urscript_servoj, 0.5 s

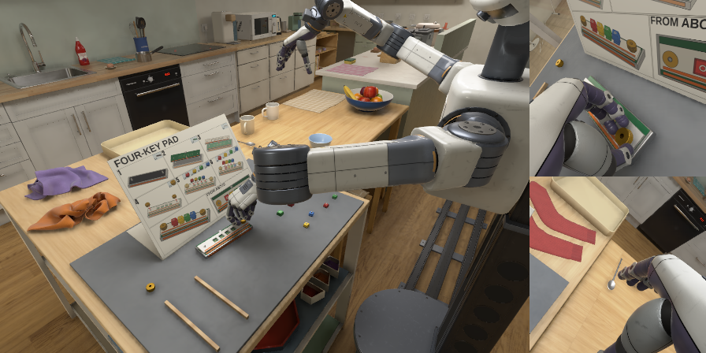R joints 108 29 -76 87 -107 93 -125, 615 -108 402, 0 0 -100, 100 0 0, 96, tips 15 -12 123, 21 106 124, 4 106 125, -13 107 122, -28 104 102. L joints 92 46 -115 104 52 -86 125, 559 291 48, 1 -1 -100, -54 -84 0, 18, tips 15 -31 123, 24 -65 125, 6 -64 125, -10 -43 56, -22 -42 51. Torso joints 630. Base. Camera 99 828 633, 49 -70 -53, -83 -56 -3
servoj([1.8807, 0.5115, -1.3287, 1.5194, -1.8660, 1.6259, -2.1780]) # right
rq_move(0) # right
set_thumb([0.015, -0.012, 0.123]) # right
set_index([0.021, 0.106, 0.124]) # right
set_middle([0.004, 0.106, 0.125]) # right
set_ring([-0.013, 0.107, 0.122]) # right
set_little([-0.028, 0.104, 0.102]) # right
servoj([1.5993, 0.7944, -2.0003, 1.8154, 0.9158, -1.4982, 2.1788]) # left
rq_move(206) # left
set_thumb([0.015, -0.031, 0.123]) # left
set_index([0.024, -0.065, 0.125]) # left
set_middle([0.006, -0.064, 0.125]) # left
set_ring([-0.010, -0.043, 0.056]) # left
set_little([-0.022, -0.042, 0.051]) # left
set_torso([0.630])
set_base([0.000, 0.000, 0.0000])

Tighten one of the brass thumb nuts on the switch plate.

servoj([1.8893, 0.5077, -1.3249, 1.5102, -1.8609, 1.6323, -2.1834]) # right
servoj([1.5072, 0.5774, -1.8450, 1.3774, 1.3646, -1.8674, 2.7982]) # left
rq_move(209) # left
set_thumb([0.016, -0.033, 0.123]) # left
set_index([0.023, -0.061, 0.124]) # left
set_middle([0.006, -0.061, 0.124]) # left
set_ring([-0.010, -0.041, 0.066]) # left
set_little([-0.021, -0.039, 0.059]) # left
set_torso([0.625])
set_base([0.000, 0.000, -0.0001])
